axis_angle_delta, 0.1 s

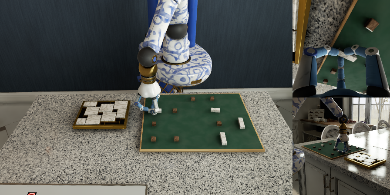R 387 -269 19, 1 0 -100, 39 92 0, 17, tips 0 -16 131, 15 8 133, -15 8 133. Base. Camera 1227 -547 694, -79 25 -56, 33 94 -5

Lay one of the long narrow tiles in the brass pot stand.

position: 0.0 0.0 0.7; gripper: 0.3; thumb: 0.0 0.3 -0.2; index: -0.8 -0.3 -0.5; middle: 0.8 -0.3 -0.5
base: 0.0 0.0 0.0
